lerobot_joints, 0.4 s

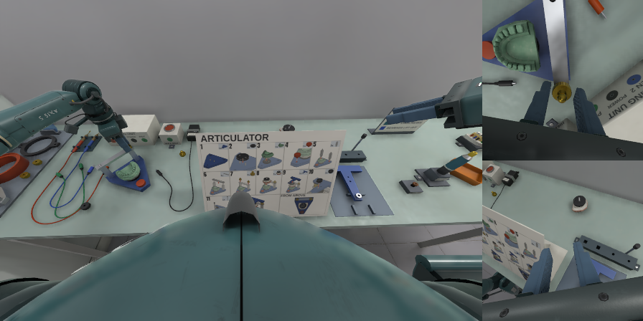R joints 96 99 -81 121 -68 61 -21, 408 -352 318, 53 46 -71, 65 -76 0, 30. L joints 71 57 -77 71 -98 85 137, 519 432 100, -1 0 -100, 83 56 0, 32. Torso joints 460. Base. Head 0 52. Camera 104 0 541, 62 0 -79, 0 -100 0
{"right_j1.pos": 96.0, "right_j2.pos": 99.3, "right_j3.pos": -81.2, "right_j4.pos": 120.5, "right_j5.pos": -68.2, "right_j6.pos": 60.8, "right_j7.pos": -20.8, "right_grip.pos": 27, "left_j1.pos": 71.4, "left_j2.pos": 57.4, "left_j3.pos": -76.7, "left_j4.pos": 71.2, "left_j5.pos": -98.5, "left_j6.pos": 84.7, "left_j7.pos": 136.9, "left_grip.pos": 29, "t1.pos": 459.9, "forward.pos": 0.0, "left.pos": 0.0, "turn_left.pos": 0.0, "pan.pos": 0.1, "tilt.pos": 52.0}

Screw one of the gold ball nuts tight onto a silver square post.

{"right_j1.pos": 96.0, "right_j2.pos": 99.3, "right_j3.pos": -81.2, "right_j4.pos": 120.6, "right_j5.pos": -68.2, "right_j6.pos": 60.8, "right_j7.pos": -20.8, "right_grip.pos": 27, "left_j1.pos": 71.4, "left_j2.pos": 57.5, "left_j3.pos": -76.7, "left_j4.pos": 71.3, "left_j5.pos": -98.5, "left_j6.pos": 84.8, "left_j7.pos": 137.0, "left_grip.pos": 13, "t1.pos": 459.9, "forward.pos": 0.0, "left.pos": 0.0, "turn_left.pos": 0.0, "pan.pos": 0.1, "tilt.pos": 52.0}
